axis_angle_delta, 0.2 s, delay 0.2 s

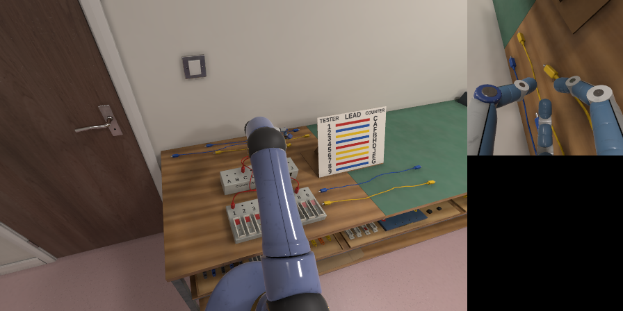R 712 -305 855, 27 -74 -62, -21 58 -78, 25, tips 0 -21 146, 18 11 146, -18 10 147. Base. Head -15 44. Camera 19 130 1509, 70 -19 -69, -26 -97 0

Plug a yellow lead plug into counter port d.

position: 0.6 -3.5 -2.9; rotation: -0.02 0.04 1.00 1.9; gripper: 2.5; thumb: 0.0 -0.1 -0.1; middle: 0.0 0.0 0.0
base: 0.0 0.0 0.0
